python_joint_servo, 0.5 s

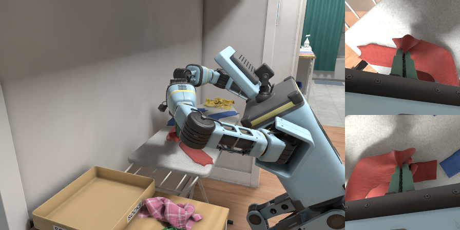R joints 147 19 -91 81 -69 99 -101, 541 -73 992, -2 1 -100, -27 -96 0, 3. L joints 145 37 -86 101 109 -102 107, 493 163 988, 1 -1 -100, 64 -77 1, 3. Torso joints 284. Base. Camera 162 1256 1466, 29 -90 -33, -95 -31 -1
right.servo_j([2.561, 0.332, -1.589, 1.417, -1.206, 1.729, -1.760])
right.gripper.move(0.003)
left.servo_j([2.535, 0.645, -1.503, 1.766, 1.910, -1.776, 1.865])
left.gripper.move(0.003)
torso.move(0.284)
base.move(0.000, 0.000, 0.000)

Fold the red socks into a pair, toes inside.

right.servo_j([2.580, 0.389, -1.594, 1.575, -1.176, 1.696, -1.673])
right.gripper.move(0.000)
left.servo_j([2.536, 0.687, -1.487, 1.902, 1.941, -1.759, 1.961])
left.gripper.move(0.002)
